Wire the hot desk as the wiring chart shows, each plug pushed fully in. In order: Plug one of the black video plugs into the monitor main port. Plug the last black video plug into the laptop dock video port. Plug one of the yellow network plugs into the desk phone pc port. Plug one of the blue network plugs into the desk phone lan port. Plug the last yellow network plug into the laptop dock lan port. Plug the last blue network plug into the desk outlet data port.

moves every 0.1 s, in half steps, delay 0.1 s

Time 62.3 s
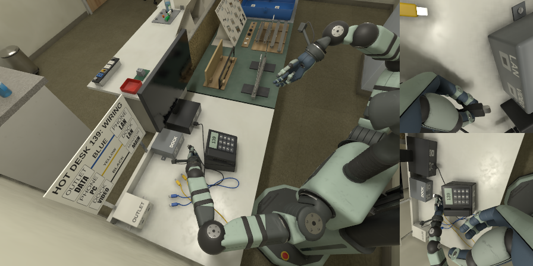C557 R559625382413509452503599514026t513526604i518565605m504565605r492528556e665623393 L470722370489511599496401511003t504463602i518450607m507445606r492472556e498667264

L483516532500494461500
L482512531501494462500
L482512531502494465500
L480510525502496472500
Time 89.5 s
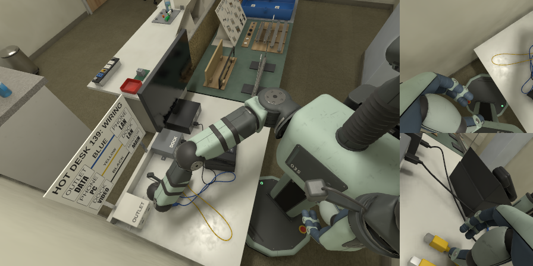C557 R462724329498597524583488554026t513526604i518565605m504565605r492528556e484634316 L544597272498569572508428569025t513474604i518436605m504436605r492472556e609557236

hold
R504508512500490500500
R507518522500480500500
R507532522500478500500
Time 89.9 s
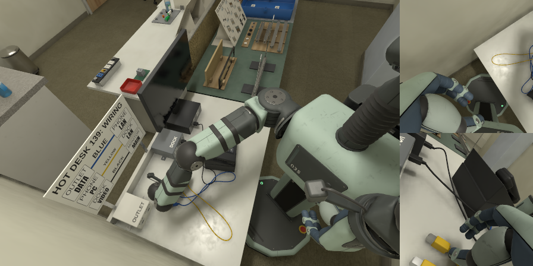C557 R462725331498597524580488558026t513526604i518565605m504565605r492528556e484634317 L544597272498569572508428569025t513474604i518436605m504436605r492472556e609557236

R505542513499480502500
R504540508499488502500
R503530502500496500500
R502516501
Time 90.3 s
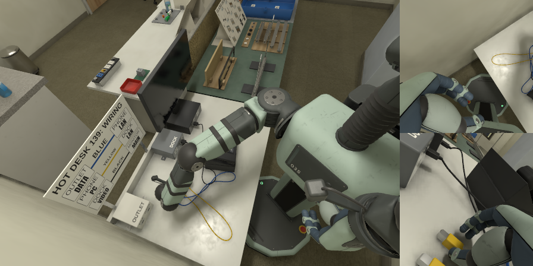C557 R462733333495597523573488567026t513526604i518565605m504565605r492528556e484638317 L544597272498569572508428569025t513474604i518436605m504436605r492472556e609557236

hold
R502498501t499500500
hold
Rt499502500i500494500m500494500
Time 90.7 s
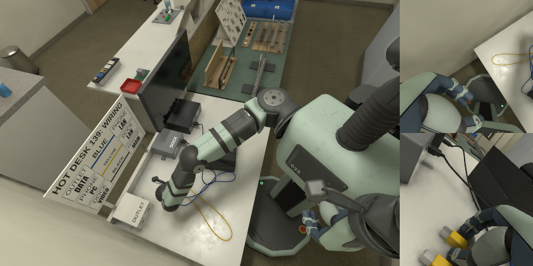C557 R462735333495597523573488567025t513526604i518565605m504565605r492528556e485641317 L544597272498569572508428569025t513474604i518436605m504436605r492472556e609557236

Rt502515497i501493501m499492502
Rt503522495i501491501m499492502
Rt502515496i500490499m500491500
Rt501510497i499488498m500489498
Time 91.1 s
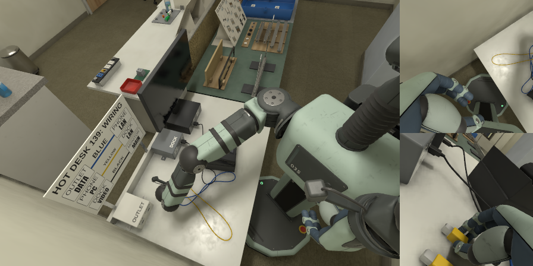C557 R462735333495597523573488567009t514538603i519560606m503559607r492528556e485641317 L544597272498569572508428569025t513474604i518436605m504436605r492472556e609557236

Rt501512494i499487497m501488497
Rt502516491
Rt502518491
Rt502521489
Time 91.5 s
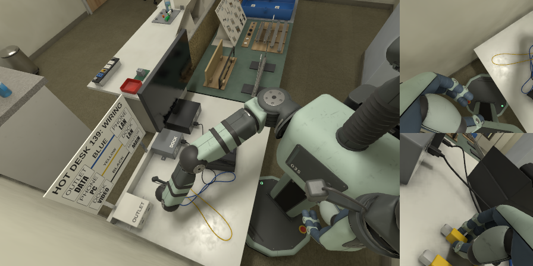C557 R462735333495597523573488567008t514536603i519557606m503556607r492528556e485641317 L544597272498569572508428569025t513474604i518436605m504436605r492472556e609557236

Rt502524486i499489497
hold
hold
R506488502497492505500
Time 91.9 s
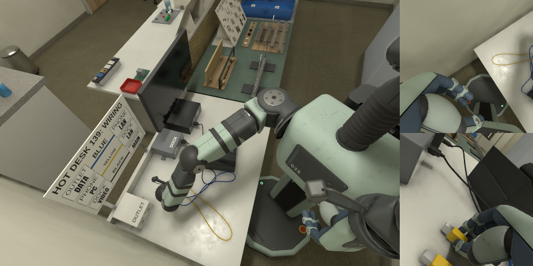C557 R462735333495597523573488567007t515538602i519559607m503557608r492528556e485641317 L544597272498569572508428569025t513474604i518436605m504436605r492472556e609557236

R509476501493482507500
R512462496489474509500
R518456491488470511500
R520454485485468512500
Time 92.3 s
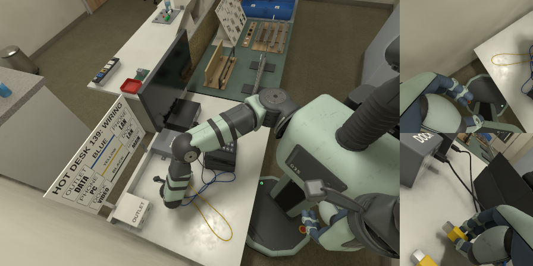C557 R464729332486598516563496578006t515539601i519560607m503557608r492528556e481630321 L544597272498569572508428569025t513474604i518436605m504436605r492472556e609557236

R521456480483468510500
R524456475484468509500
R525458471484468509500
R527458467483468508500
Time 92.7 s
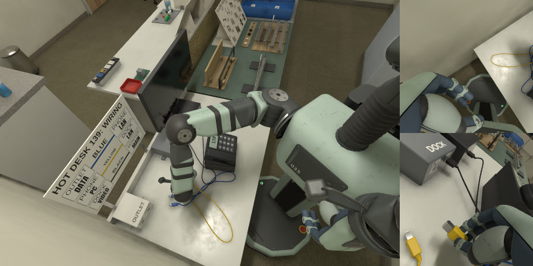C557 R468720327477597500542510590006t515540601i519560607m503558608r492528556e480614327 L544597272498569572508428569025t513474604i518436605m504436605r492472556e609557236

R529456461481468507500
R531456458482468505500
R531456454483466503500
R534456450482466502500
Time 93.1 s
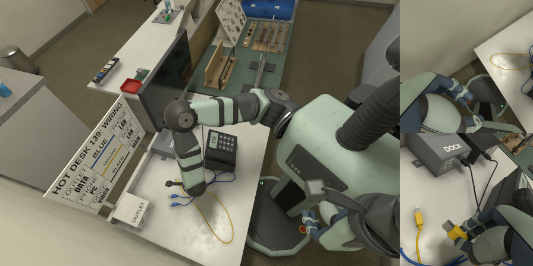C557 R474710318475595481519525595005t515541601i520560607m503557608r492528556e482603330 L544597272498569572508428569025t513474604i518436605m504436605r492472556e609557236

R533456448480468501500
R533456448480468501500
R534456446481468499500
R535458444482468498500
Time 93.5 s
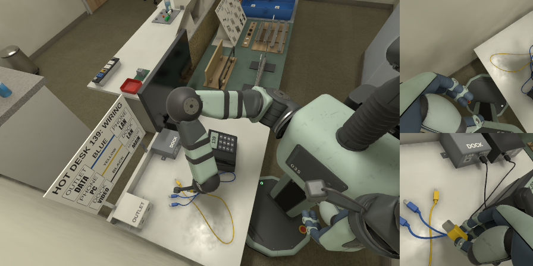C557 R481701306481590461495538592005t515541601i520560607m503557608r492528556e485593331 L544597272498569572508428569025t513474604i518436605m504436605r492472556e609557236

R534460446482468498500
R535460449481468497500
R534460450480466494500
R531464454481468492500
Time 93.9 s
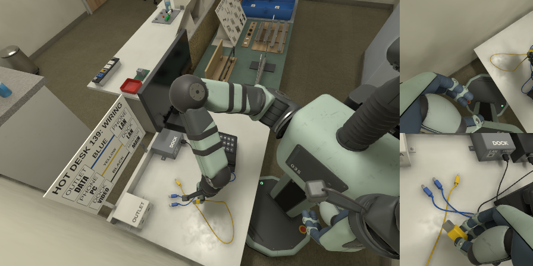C557 R489692294495584446475551582005t515541601i520560607m503557608r492528556e489586334 L544597272498569572508428569025t513474604i518436605m504436605r492472556e609557236

R532468456483468493500
R530472462483468493500
R530474467482466490500
R529476471483466489500
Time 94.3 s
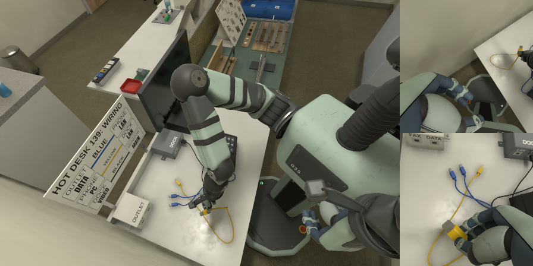C557 R496685285514576437459563567005t515541601i520560607m503557608r492528556e490583339 L544597272498569572508428569025t513474604i518436605m504436605r492472556e609557236

R526480479483468489500
R526486486485468487500
R524490492487468487500
R524496500487468487500
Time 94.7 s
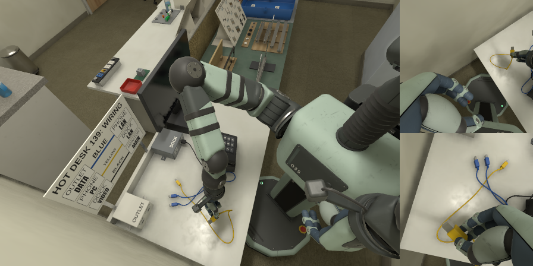C557 R501681280534568435452572550005t515541601i520560607m503557608r492528556e488584347 L544597272498569572508428569025t513474604i518436605m504436605r492472556e609557236

R525498505488468485500
R522500507492474487500
R516502508494482491500
R510500507496490495500
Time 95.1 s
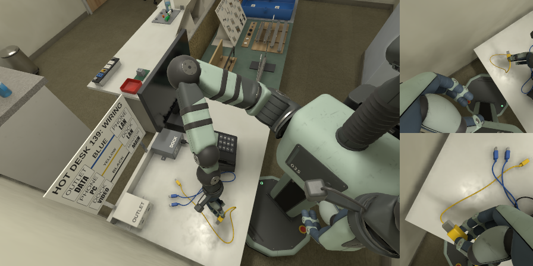C557 R507681281554558439450580533005t515541601i520560607m503557608r492528556e485588354 L544597272498569572508428569025t513474604i518436605m504436605r492472556e609557236

hold
R503498499
hold
hold
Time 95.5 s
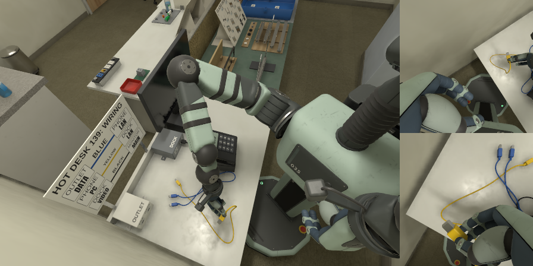C557 R508681282558556441451582529005t515541601i520560607m503557608r492528556e485589356 L544597272498569572508428569025t513474604i518436605m504436605r492472556e609557236

hold
R502500501 B500500498
B499500492
B497501484
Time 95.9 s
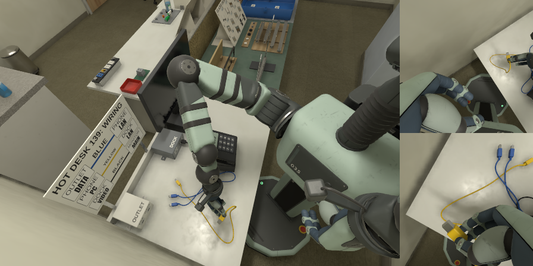C557 R508681282558556441451582530005t515541601i520560607m503557608r492528556e485589356 L544597272499569572508428569025t513474604i518436605m504436605r492472556e609557236

B495502475
B494502466
B493503458
B491503451
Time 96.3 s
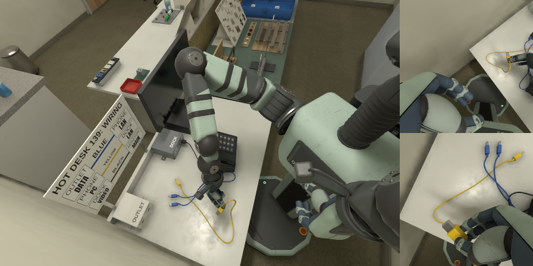C557 R507681290553556436454582534005t515541601i520560607m503557608r492528556e490589364 L543597277505569572514428568025t513474604i518436605m504436605r492472556e605557235

B490504444
B489504437
B489505432
B487505427
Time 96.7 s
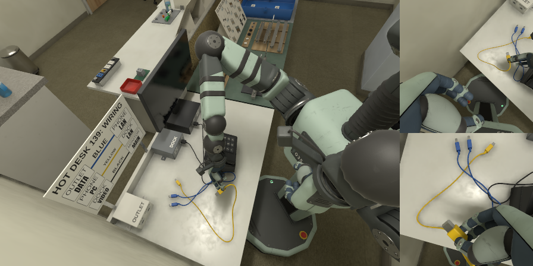C557 R508681306541556428460582541005t515541601i520560607m503557608r492528556e503589381 L541597287517569570525428565025t513474604i518436605m504436605r492472556e596557235

B487505424
B486505420
B486506419
B486506418
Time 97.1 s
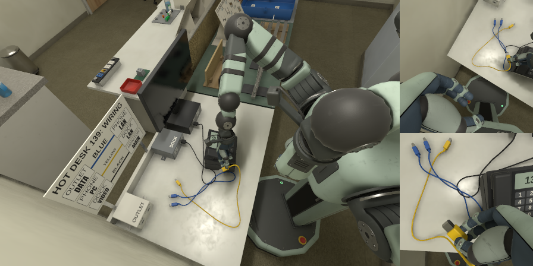C557 R514681327523556420471582549005t515541601i520560607m503557608r492528556e526589401 L542597302533569564540428557025t513474604i518436605m504436605r492472556e583557238

B486506417
B486506418
B486506420
B487505423
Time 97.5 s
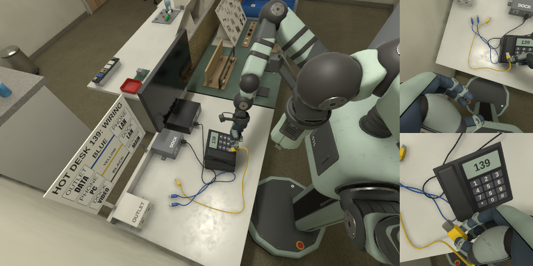C557 R526681347502556417484582555005t515541601i520560607m503557608r492528556e555589416 L546597316548569554553428545025t513474604i518436605m504436605r492472556e570557244

B488505427
B488504431
B489504436
B490504442
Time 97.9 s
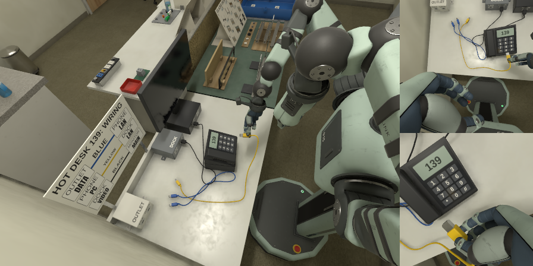C557 R539681362485556419496582557005t515541601i520560607m503557608r492528556e583589423 L552597327558569543561428533025t513474604i518436605m504436605r492472556e560557252

B491504449
B492503456
B494502464
B495501472
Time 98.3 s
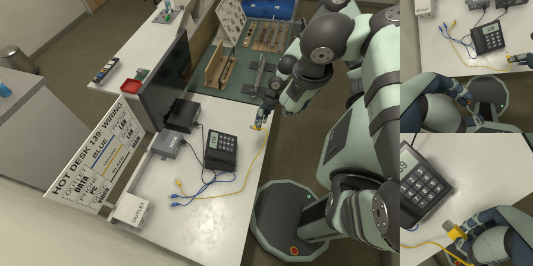C557 R550681370473556422505582557005t515541601i520560607m503557608r492528556e604589424 L558597333564569534565428524025t513474604i518436605m504436605r492472556e554557258

B497501481
B498501490
hold
hold
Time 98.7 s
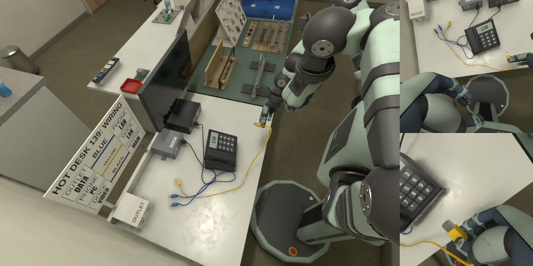C557 R554681373469556423508582557005t515541601i520560607m503557608r492528556e613589423 L560597336566569530566428521025t513474604i518436605m504436605r492472556e552557261

hold
hold
hold
R495500497494504501500 L500500500498508503500
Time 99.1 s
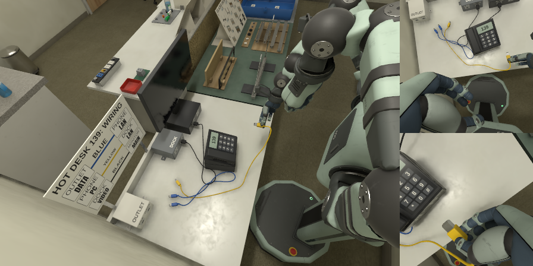C557 R554681373469556423508582557005t515541601i520560607m503557608r492528556e613589423 L560597335566569530566428521025t513474604i518436605m504436605r492472556e552557261

R487506494486510503500 L499504502497518505500e510492524
R488528489479514505500 L492512509497528508500
R495552487475516505500 L480524515496534509500
R503572481475516505500 L467538521495536511500
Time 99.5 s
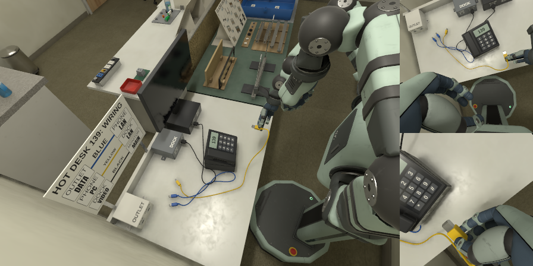C557 R552683371463548421509587549005t515541601i520560607m503557608r492528556e613594426 L559598336566572521571431513025t513474604i518436605m504436605r492472556e554556265

R508584477477516506500 L459550525495536511500
R512592475477516509500 L449564529497534512500
R514590476479516510500 L440572532499532512500
R515592474479516510500 L436576534499530512500
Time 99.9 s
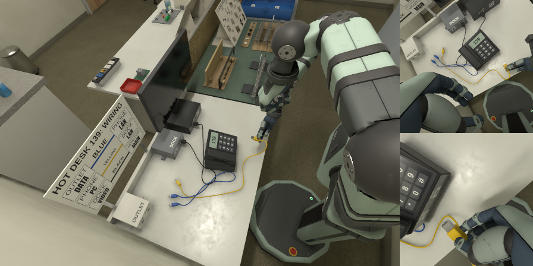C557 R553702366451529418510595528005t515541601i520560607m503557608r492528556e611612432 L548611342562578499578438494025t513474604i518436605m504436605r492472556e552556273

R511588473479516510500 L436576534499528509500
R508572477483514508500 L439576533499524509500
R505550482487510505500 L439578533500522510500
R502524489492506504500 L439578533502522508500
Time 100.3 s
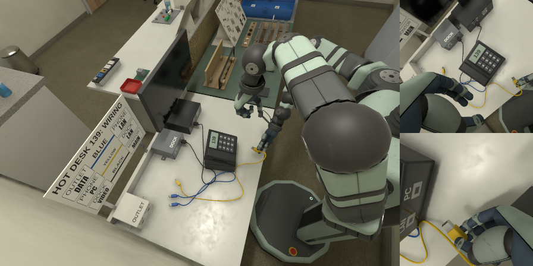C557 R554718362441516421507599515005t515541601i520560607m503557608r492528556e611633433 L535626349556581487579442480025t513474604i518436605m504436605r492472556e544560283

R502508494 L437578532502522508500
L438578531502522508500
L438578531502522508500
L440578532502522508500
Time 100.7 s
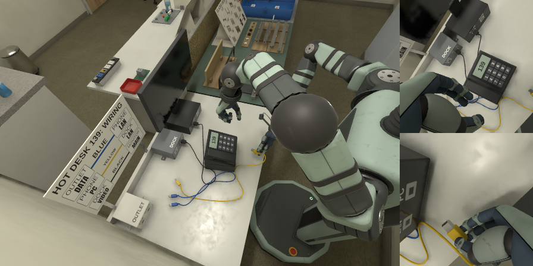C557 R554721361439512422505599511005t515541601i520560607m503557608r492528556e612638432 L520645357548585477577447465025t513474604i518436605m504436605r492472556e537567294

L439578533503522509500
L440578532503520509500
L441580530503522509500
L443582531503522509500
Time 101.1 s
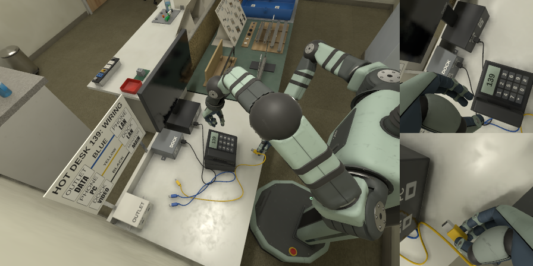C557 R554721361439512422505599511005t515541601i520560607m503557608r492528556e612638432 L506663364538588471574452452025t513474604i518436605m504436605r492472556e531577305

L443584531503524509500
L445584528503526509500
L448584527505528511500
L452588525507530512500
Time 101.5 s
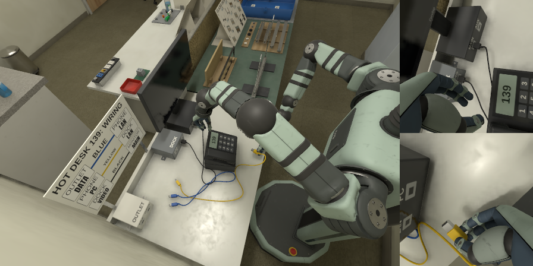C557 R554721361439512422505599511005t515541601i520560607m503557608r492528556e612638432 L493681371526590466566457438025t513474604i518436605m504436605r492472556e527591315

L458590522507532512500
L469588518508534510500
L481582511508534510500
L492570504508530510500
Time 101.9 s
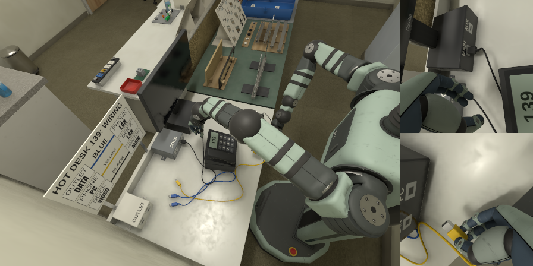C557 R554721361439512422505599511005t515541601i520560607m503557608r492528556e612638432 L484700376511593465552465422025t513474604i518436605m504436605r492472556e524607321

L503556499507524507500
L512540496504514505500
L517528492503506502500
L522514493
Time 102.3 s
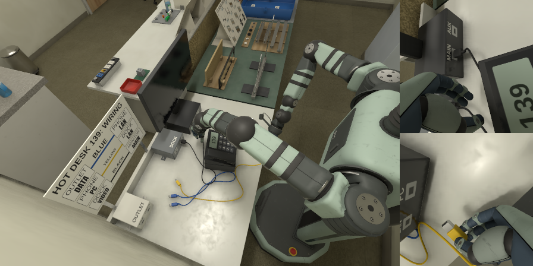C557 R554721361439512422505599511005t515541601i520560607m503557608r492528556e612638432 L484712377501595468541470414025t513474604i518436605m504436605r492472556e522615322

L522506493
L518498495
L516498494
L512498496
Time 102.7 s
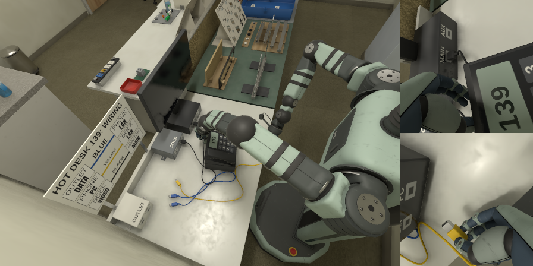C557 R554721361439512422505599511005t515541601i520560607m503557608r492528556e612638432 L488713376501595468541471413024t512473604i518436605m504436605r492472556e522614321

Lt502503501
Lt505505502
Lt507506502
Lt509506502
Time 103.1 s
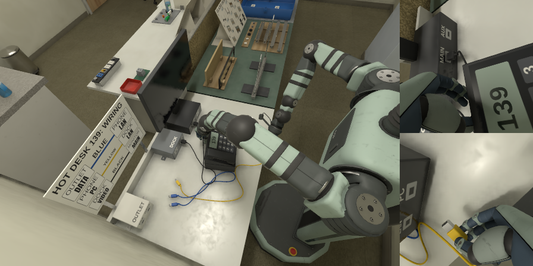C557 R554721361439512422505599511005t515541601i520560607m503557608r492528556e612638432 L488713376501595469541471413024t511473604i518436605m504436605r492472556e522613321

Lt509506501
Lt507505500
Lt503504499
Lt498505499
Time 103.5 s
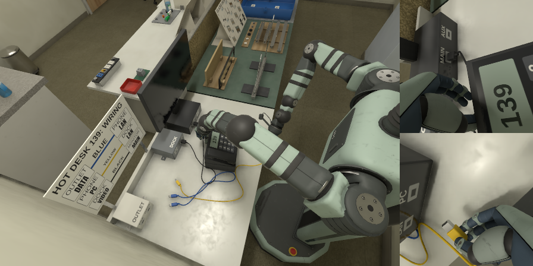C557 R554721361439512422505599511005t515541601i520560607m503557608r492528556e612638432 L488713376501595469541471413025t517474605i518436605m504436605r492472556e522613321

Lt494504498
R491500503504490498500 Lt492503498
R475504512508478496500 Lt494500499
R464508517511472495500 Lt498497500
